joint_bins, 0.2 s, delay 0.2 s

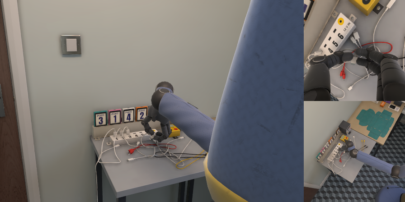R joints 18 2 12 84 38 -83 114, 834 -456 55, 29 -11 -95, -92 -28 -25, 6, tips 0 -15 159, 15 11 159, -15 16 161. Torso joints 936. Base. Camera 48 349 602, 67 -67 -31, -69 -72 4

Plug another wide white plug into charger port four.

114 127 129 129 90 185 119 0 128 128 128 128 128 128 128 128 128 129 128 128 128
